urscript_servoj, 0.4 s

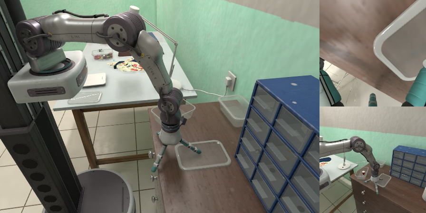R joints 28 77 77 25 45, 434 -197 -7, 1 0 -100, 29 -96 1, 119, tips 0 -101 100, 87 50 100, -87 50 100. Torso joints 727. Camera 336 -685 543, 11 82 -56, 99 -14 -2
servoj([0.4846, 1.3526, 1.3472, 0.4339, 0.7885])
rq_move(0)
set_thumb([0.000, -0.101, 0.100])
set_index([0.087, 0.050, 0.100])
set_middle([-0.087, 0.050, 0.100])
set_torso([0.727])

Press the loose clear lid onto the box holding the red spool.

servoj([0.4945, 1.2813, 1.5256, 0.3333, 0.7926])
set_thumb([0.000, -0.101, 0.099])
set_index([0.089, 0.051, 0.097])
set_middle([-0.088, 0.051, 0.099])
